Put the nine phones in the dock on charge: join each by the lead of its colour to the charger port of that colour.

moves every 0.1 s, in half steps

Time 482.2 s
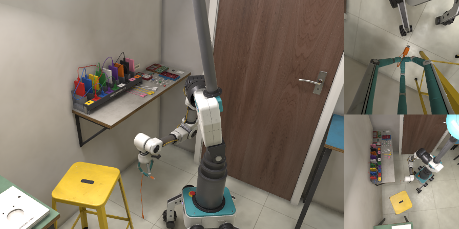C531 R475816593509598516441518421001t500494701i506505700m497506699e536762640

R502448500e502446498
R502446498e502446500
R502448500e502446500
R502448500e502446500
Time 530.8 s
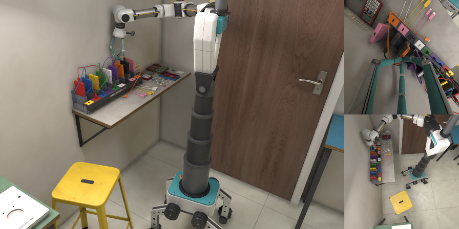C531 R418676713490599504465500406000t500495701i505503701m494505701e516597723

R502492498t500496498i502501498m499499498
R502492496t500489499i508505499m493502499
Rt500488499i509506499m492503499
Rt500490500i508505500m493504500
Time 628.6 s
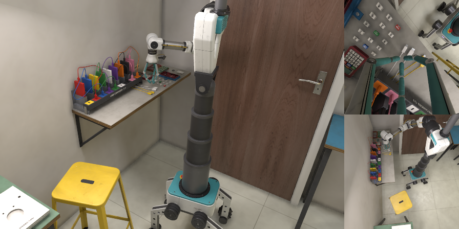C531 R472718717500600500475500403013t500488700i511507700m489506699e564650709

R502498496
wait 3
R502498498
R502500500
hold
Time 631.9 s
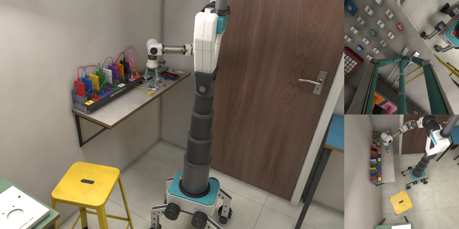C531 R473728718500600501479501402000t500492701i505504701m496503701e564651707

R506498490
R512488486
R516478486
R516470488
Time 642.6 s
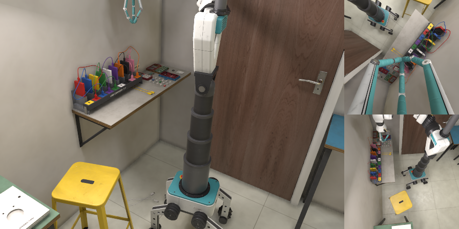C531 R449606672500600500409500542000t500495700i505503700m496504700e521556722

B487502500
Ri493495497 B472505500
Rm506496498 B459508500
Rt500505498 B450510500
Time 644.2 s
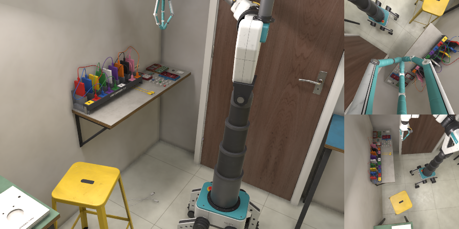C531 R491606648500600500409500542000t500495700i505503700m496504700e564557698

hold
hold
hold
hold
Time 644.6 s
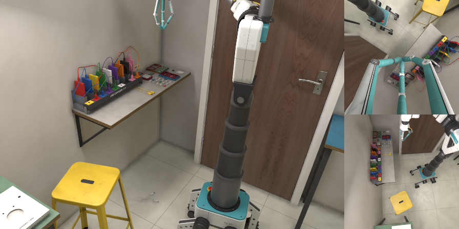C531 R491606647500600500409500542000t500495700i505503700m496504700e563556698

R506516492500494500500
R510538488500486500500t500503498i495498497m504497498
R514568482500476500500t500497499i501501499m498501499
R519590476500468500500t500491500i506504500m493504500
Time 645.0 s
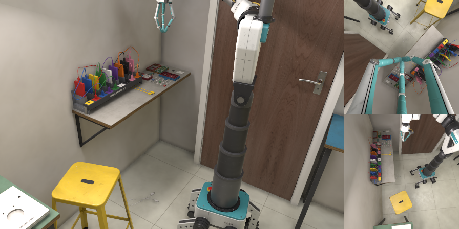C531 R493611646500600500407500536000t500494699i506503700m495504699e564559699

R523608473500460500500t500491500i507504500m492505500
R525616471500458500500m494503500
R527620471500456500500e512556516
R527622469500454500500t500501500e510558514
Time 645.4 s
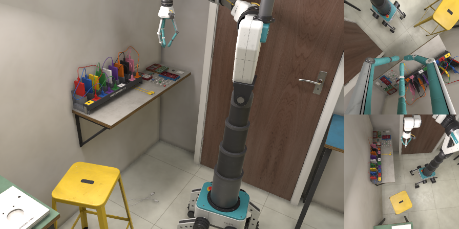C531 R496631642500600501401500513017t500485699i513507700m488508699e564569701

R527622469500454500500t500501500e506556510
R527622469500454500500i499500500e504558508
R527622471500456500500t500501500m501499500
R527622471498456500500
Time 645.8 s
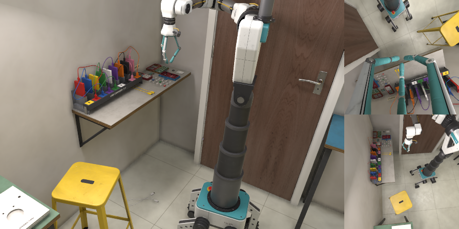C531 R500652637501600501401501486016t500486699i512507700m488508699e564578702

R527624471498456502500
R527624471500456502500
R527624473500456502500
R527622473500456500500e500560496
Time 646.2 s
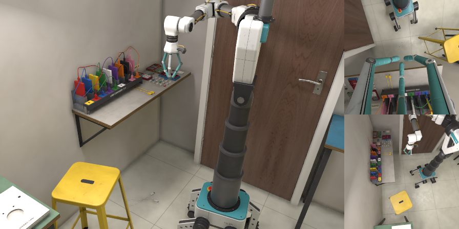C531 R504673633500600500408500461014t500487699i512507700m489507699e563589702

R529622473500456500500e500560494
R529622473500456500500e498558492
R529624475500456500500e500564490
R529624475500456502500e498558488
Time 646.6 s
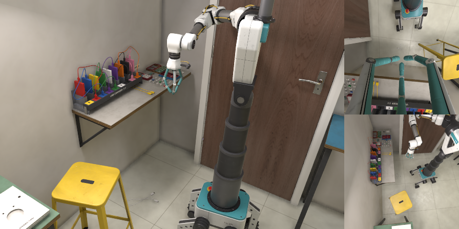C531 R509694629501600500421501439014t500487699i512507700m489507699e561600700

R529624477500456502500e498558486
R529622475500456502500
R529622477500456500500
R529622477500456500500
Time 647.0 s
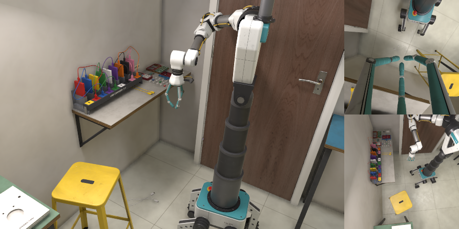C531 R513715625500600500439500421014t500487699i512507700m489507699e559610696

R527618477500458500500
R525608479500462502500
R520588482500470502500
R516566486500476502500
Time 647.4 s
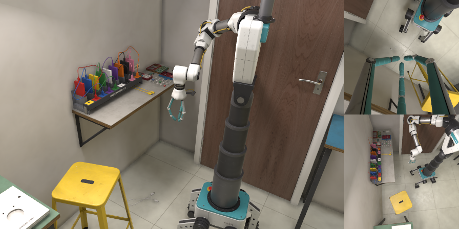C531 R517734622500600500459501409014t500487699i512507700m489507699e558620692

R510538490
hold
R502504496500498500500
hold
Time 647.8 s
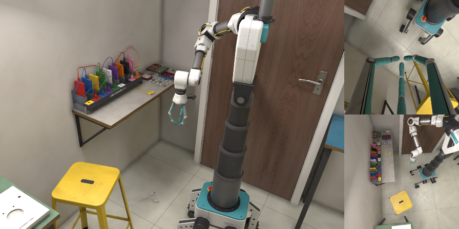C531 R518739621500600500464500407014t500487699i512507700m489507699e558623690

hold
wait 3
R500498500
Re500492504
R500498500
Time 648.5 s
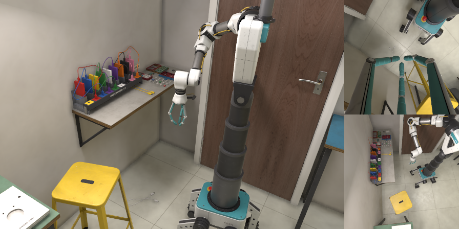C531 R518739621500600500464500407014t500487699i512507700m489507699e558622690

hold
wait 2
R502502498
R500508498e512516504
R502516498e518530504
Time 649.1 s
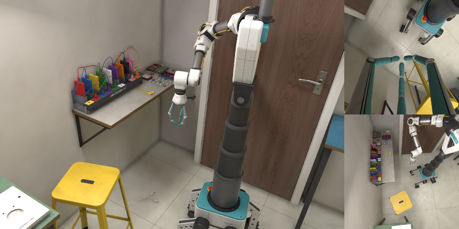C531 R518740621500600500464500407014t500487699i512507700m489507699e557623690

R502524498e520542504
R502530498e518546504
R500538498e518554504
R500546498e518562502
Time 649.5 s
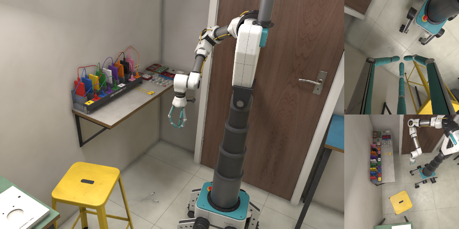C531 R518745621500600500464500407014t500487699i512507700m489507699e560630690

R500554498e518566502
R502560498e516568500
R502558496e514566500
R502552498e512562502
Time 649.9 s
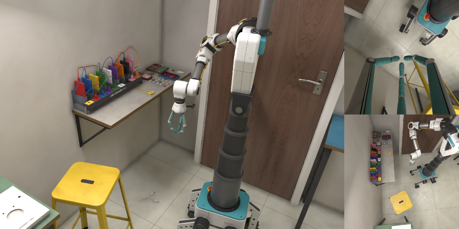C531 R518754622500600500464500407014t500487699i512507700m489507699e562642690

R502552498e512562502
R500552498e512560504
R500552498e510560502
R502550498e510558504
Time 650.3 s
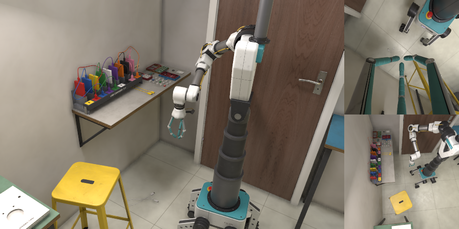C531 R518764621500600500465500407014t500487699i512507700m489507699e563653690

R502550498e510560504
R502548498e508560504
R500552498e508562504
R502554498e508562504
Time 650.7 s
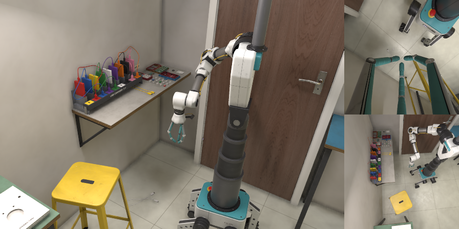C531 R518773621500600500464500407014t500487699i512507700m489507699e564663690

R502554498e508562504
R502550498e508560504
R502550498500500500500e506560504
R502550496e506560504
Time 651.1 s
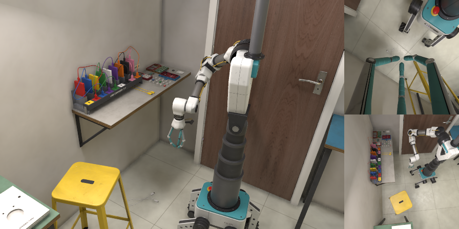C531 R519781621500600500464500407014t500487699i512507700m489507699e565674690

R502550498e506560504
R500550498e506560504
R500550498e504560506
R502550498e504562506
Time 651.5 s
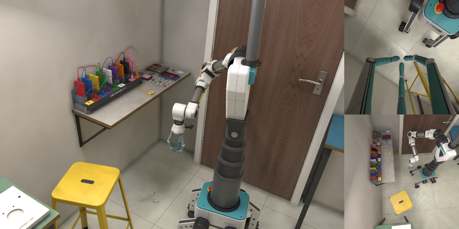C531 R519791621500600500464500407014t500487699i512507700m489507699e566684691

R502552498500500498500e504564506
R502552498e504564506
R502552498e504564506
R502552498e504564506
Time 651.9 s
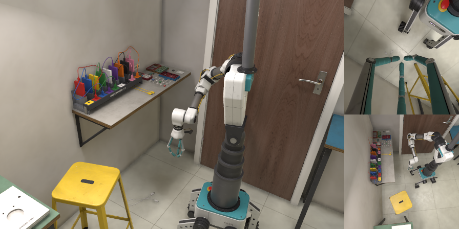C531 R519800621501600500465500407014t500487699i512507700m489507699e566695691

R502552498e504564506
R502552498e504564506
R502550498e504564508
R502550498e504566508
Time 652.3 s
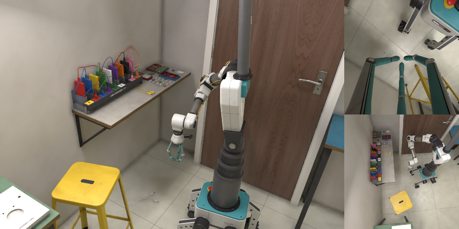C531 R519809621501600500464500407014t500487699i512507700m489507699e566706692

R502554498e504568506
R500554498e504568506
R500552498e504566506
R500548498e504564508
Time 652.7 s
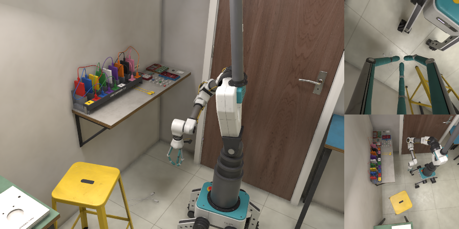C531 R519819621501600500464500407014t500487699i512507700m489507699e567718693

R502548498e504564508
R500550498e504566506
R500550500e504566506
R500550500e506566506
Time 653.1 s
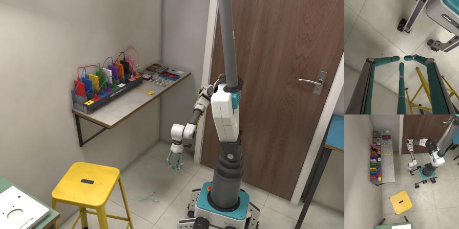C531 R519827621501600500465500407014t500487699i512507700m489507699e567729694

R500548500e506566506
R500546498e506566506
R500542498e506566506
R498534500500500502500e506564508
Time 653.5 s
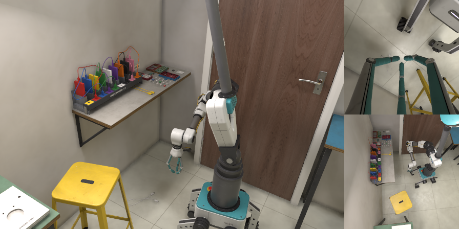C531 R519835621501600500464500407014t500487699i512507700m489507699e567740694

R498526500e508552506
R498518500e510538502
R498510500502500502500e510522498
R500504498e508512496
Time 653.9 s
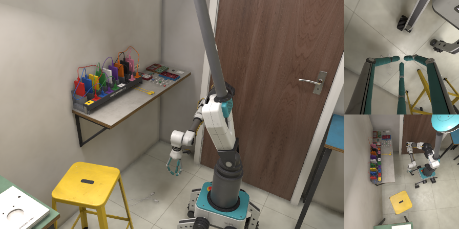C531 R518839621500600500465500407014t500487699i512507700m489507699e569748695

hold
hold
hold
R502504498e506506500
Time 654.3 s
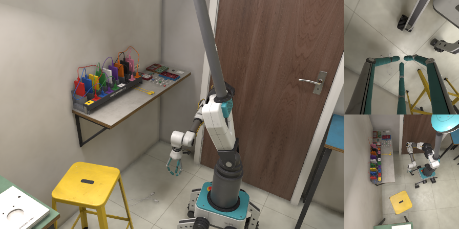C531 R518839621500600500464500407014t500487699i512507700m489507699e569749694

R504516498500500498500e516528494
R506534496e524554491
R508552496e528572487
R506564496500500498500e526578487
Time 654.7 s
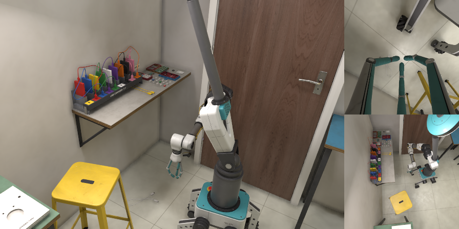C531 R519846621501600500464500407014t500487699i512507700m489507699e572756693

R504560498e522574491
R502556500e518570492
R502550500e516568494
R500550500e516568494
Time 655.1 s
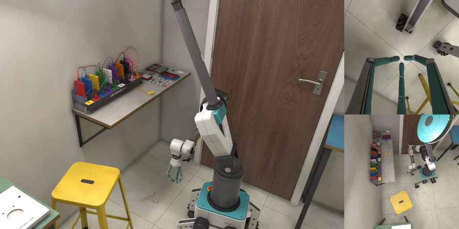C531 R520856621502600500465500406014t500487699i512507700m489507699e575769691

R500548500e516568494
R498548500500500502500e518568490
R494542500e518568488
R494532500e520564488
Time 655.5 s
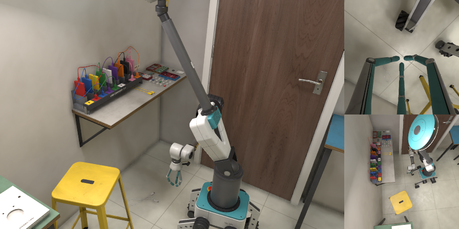C531 R519864621501600499465500406014t500487699i512507700m489507699e578780689

R494516502502500504500e516544486
R496504500e512522490
hold
hold
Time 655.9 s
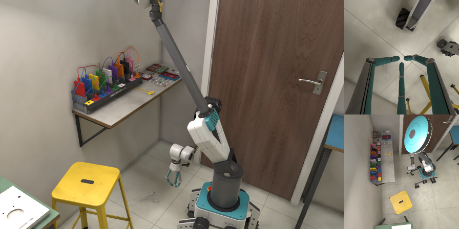C531 R518865621500600500465500406014t500487699i512507700m489507699e581786687

hold
hold
R500502500
R490514508
R476528517
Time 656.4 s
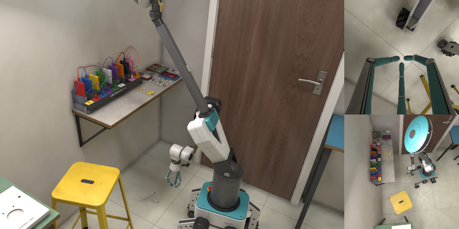C531 R518866622500600500465500406014t500487699i512507700m489507699e580786687

R457550529500502500500
R443566539
R433580546
R427586550500502500500
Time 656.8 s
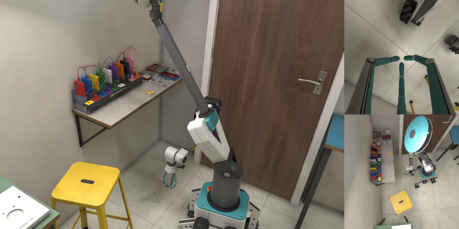C531 R510876628500600500464500407014t500487699i512507700m489507699e576787687

R423590552
R425594552500502500500
R427596552
R429598550
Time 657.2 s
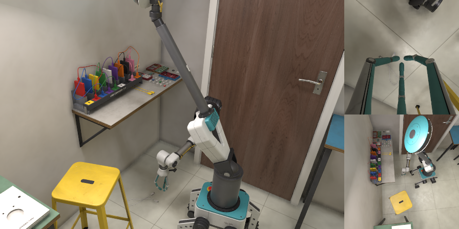C531 R497892637501600500463500407014t500487699i512507700m489507699e568790684

R435602546
R441606543
R449606539
R457600533
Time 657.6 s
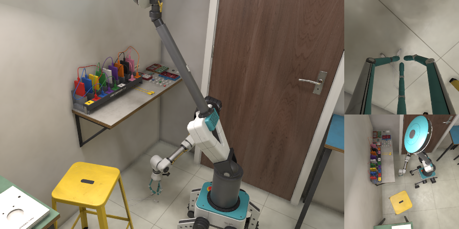C531 R486910644501600500463500407014t500487699i512507700m489507699e559794678

R467582525
R478562519
R486536512
hold
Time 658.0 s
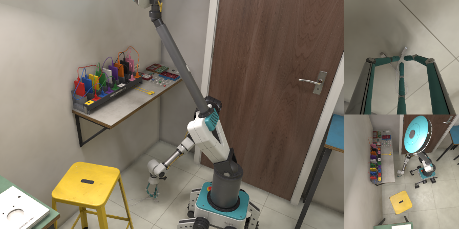C531 R481923648501600500463500407014t500487699i512507700m489507699e552797672

hold
hold
hold
R498518498
R492536498
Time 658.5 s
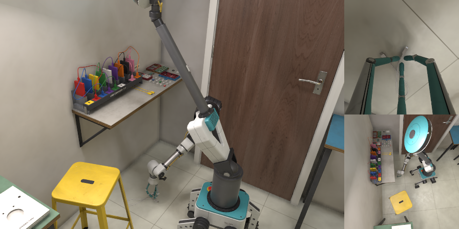C531 R481923648500600500463500407014t500487699i512507700m489507699e552797671

R490544498500498500500
R492540500
R496534500
R498528500
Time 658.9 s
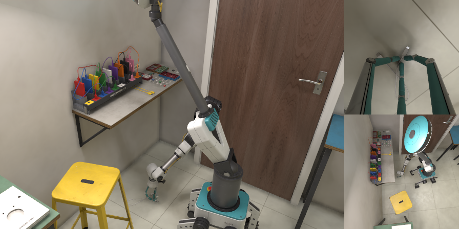C531 R480931648500600500464500407014t500487699i512507700m489507699e547799665

R500518500
hold
hold
Rt500504501i496498501m503498501
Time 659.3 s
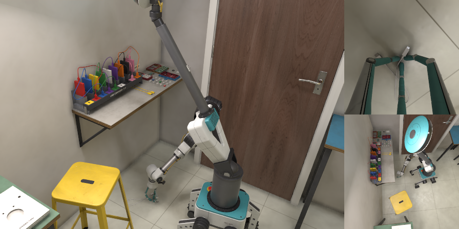C531 R479933648500600500464500407014t500487699i512507699m489507699e546799664

hold
Ri496498500
Rt500507499i494497499m505497499
Rm505497499
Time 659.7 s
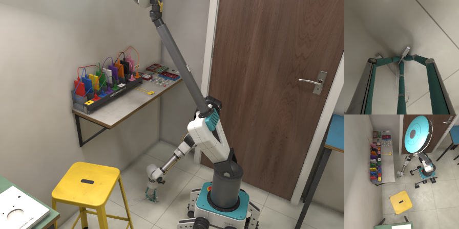C531 R480933649500600500464500407009t500489700i510507700m492505700e546799664

Rt500506500i495497500
Rt500506500i496497500m504497500
Rm504497500
Rt500507499i495496499m505496499
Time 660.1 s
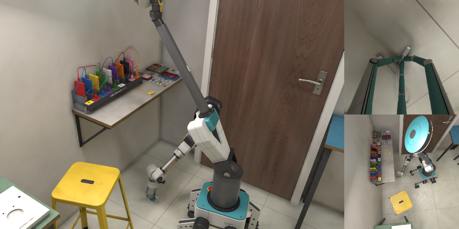C531 R480933649501600501463501407004t500491701i507506700m494504700e546799664

Rt500508499i494496499m506496499
Ri495496499
Rt500508499i495496499m506496499
R500508494t500509499i494495499m506495499
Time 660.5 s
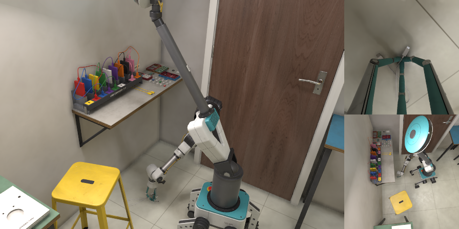C531 R480933649501600501463501407002t500492701i505504701m495504701e546799664

hold
Rt500508497i494495497m506495497
Rt500513495i488492494m512492494
R502502492t500514495i487491494m513492494
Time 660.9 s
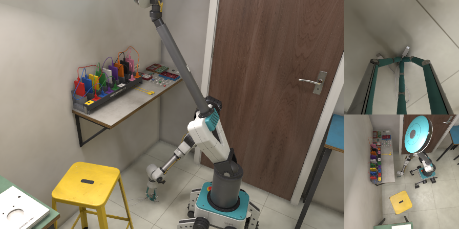C531 R480933649501600501463501407000t500492701i505504701m496503701e546799664

R506490490
R510476488e514494520
R512462492
R514454494t500509497i491493496m510493496
